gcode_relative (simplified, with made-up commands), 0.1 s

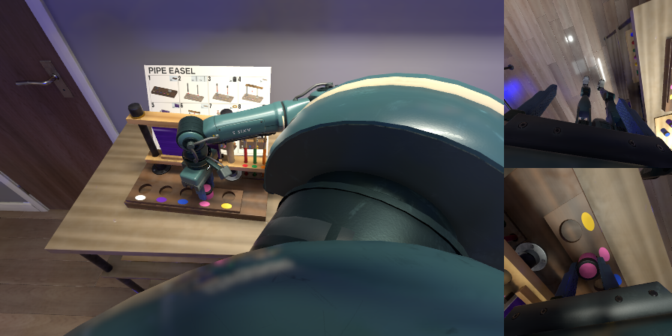R 399 -311 66, 0 0 -100, -22 98 0, 35. L 376 180 337, 0 0 -100, 0 -100 0, 110. Base. Head -56 48. Camera 73 -65 592, 37 -55 -74, -83 -56 0

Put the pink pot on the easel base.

T1 G91 G1 X0.0 Y-0.1 Z-1.8 A0.0 B0.0 C0.0 S0.4
